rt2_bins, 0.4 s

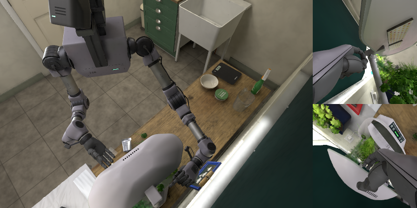R 540 -51 1146, 73 57 38, 30 23 -93, 50, tips 15 14 124, 23 79 125, 5 79 125, -14 79 122, -35 80 109. L 673 251 1064, 38 -84 -39, -43 21 -88, 0, tips 32 -78 95, 26 -110 121, 5 -41 64, -11 -38 59, -27 -36 54. Camera 801 151 2009, -52 9 -85, 19 98 -1

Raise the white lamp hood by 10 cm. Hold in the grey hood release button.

0 132 129 128 128 128 128 122 128 128 128 128 128 128 128 128 128 128 127 128 128 127 128 129 125 128 128 128 128 255 128 128 128 128 128 128 128 128 128 128 128 128 128 128 128
